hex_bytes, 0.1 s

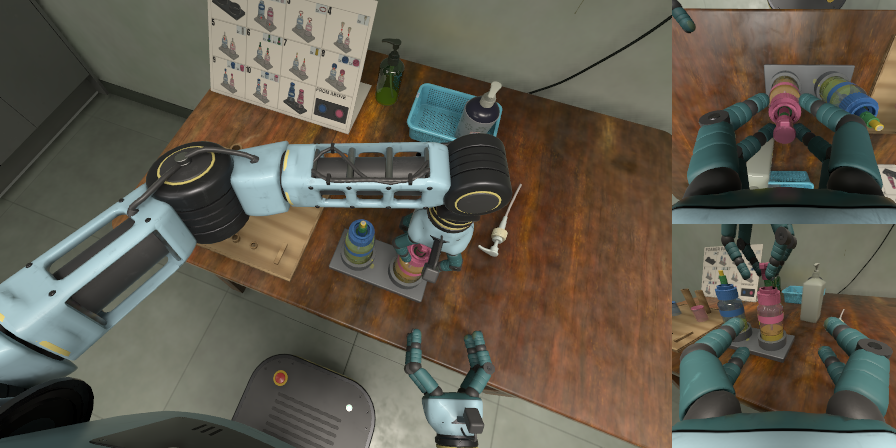R 183 580 52, 3 7 100, 100 0 -3, 82, tips 19 -49 131, 19 49 131, -19 49 131, -19 -49 131. L 150 522 186, 0 100 -3, -93 1 37, 29, tips 19 23 131, 19 -23 131, -19 -15 129, -19 17 129. Base. Camera 711, 1 91 41, 100 -1 0

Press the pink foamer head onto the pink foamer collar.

8008008008008008004318008008008008008008008008008008008008088057C57FC7E6800BC98008008008008008008007EA80B80081480A800800800
